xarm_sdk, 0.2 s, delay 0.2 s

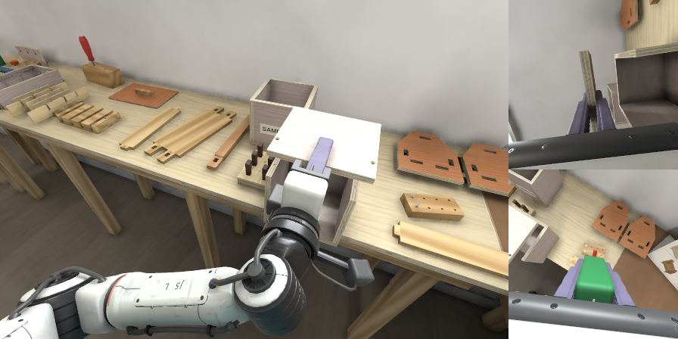R 440 -433 346, 39 0 -92, 0 -100 0, 42. L 486 -121 233, 92 -40 0, 0 0 -100, 12. Base. Head 0 43. Camera 153 -1 496, 73 0 -68, 0 -100 0
right.set_servo_cartesian([440.4, -433.3, 345.7, -179.8, -23.2, 0.0])
right.set_gripper_position(278)
left.set_servo_cartesian([486.1, -120.9, 232.7, -89.8, 0.1, -113.7])
left.set_gripper_position(78)
base.move(0.0, 0.0, 0.0)
head.move(0.0, 43.0)

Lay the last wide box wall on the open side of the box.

right.set_servo_cartesian([441.6, -431.6, 346.8, -180.0, -23.1, 0.1])
right.set_gripper_position(209)
left.set_servo_cartesian([486.1, -118.3, 233.0, -89.5, 0.1, -113.7])
left.set_gripper_position(0)
base.move(-2.7, 0.6, -1.9)
head.move(0.2, 43.0)
